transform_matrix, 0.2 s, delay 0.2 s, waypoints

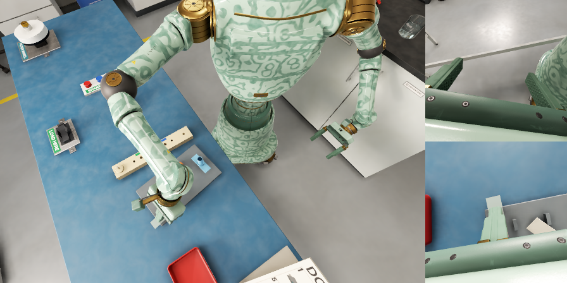R 625 -373 875, 32 -37 -87, -75 -66 0, 0. L 313 288 666, 39 -75 -52, -91 -25 -32, 110. Base. Camera 713 -192 1570, -44 -1 -90, 2 100 -3
right matrix: 0.576 -0.751 0.325 0.625 -0.652 -0.661 -0.372 -0.373 0.494 0.003 -0.870 0.875; gripper: 0.000
left matrix: -0.110 -0.912 0.395 0.313 -0.606 -0.253 -0.754 0.288 0.788 -0.322 -0.525 0.666; gripper: 0.110
base: 0.000 0.000 0.000

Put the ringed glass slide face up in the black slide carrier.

right matrix: 0.579 -0.748 0.324 0.633 -0.650 -0.664 -0.371 -0.383 0.492 0.004 -0.870 0.912; gripper: 0.039
left matrix: -0.110 -0.912 0.394 0.314 -0.606 -0.253 -0.754 0.288 0.788 -0.322 -0.525 0.667
